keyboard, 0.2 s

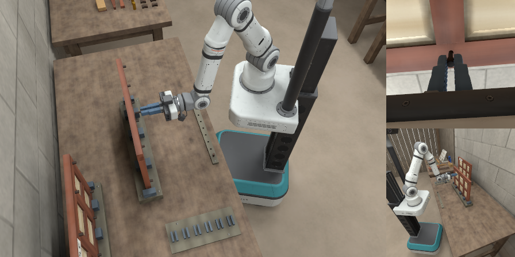R -193 1025 787, -96 0 -28, 28 0 -96, 9. Base. Camera 1334, 0 82 57, 100 0 0

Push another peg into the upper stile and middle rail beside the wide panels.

> a4 r2 s1 e1 x9
